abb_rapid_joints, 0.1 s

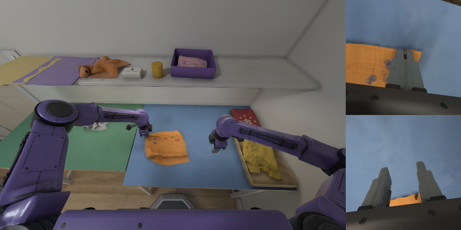R joints 76 65 87 123 -74 -96 1, 404 -228 108, -1 0 -100, -100 4 1, 42. L joints 100 25 41 85 -58 -56 -24, 526 176 15, 0 0 -100, 100 3 0, 3. Torso joints 763. Base. Head 0 50. Camera 127 0 715, 64 0 -77, 0 -100 0
T_ROB_R: MoveAbsJ [75.6,65.2,87.2,123.3,-74.4,-96.1,0.7], vmax, fine, tool0;
T_ROB_R: g_MoveTo 42.1;
T_ROB_L: MoveAbsJ [99.9,24.7,41.3,85.0,-58.2,-55.5,-23.7], vmax, fine, tool0;
T_ROB_L: g_MoveTo 2.9;
Set_torso [763.5];
Set_base [0.0,0.0,0.0];
Set_head [0.0,50.0];

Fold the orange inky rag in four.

T_ROB_R: MoveAbsJ [76.1,54.3,87.1,116.4,-74.4,-96.8,4.0], vmax, fine, tool0;
T_ROB_L: MoveAbsJ [100.9,26.4,40.9,86.0,-58.1,-55.9,-24.7], vmax, fine, tool0;
T_ROB_L: g_MoveTo 5.8;
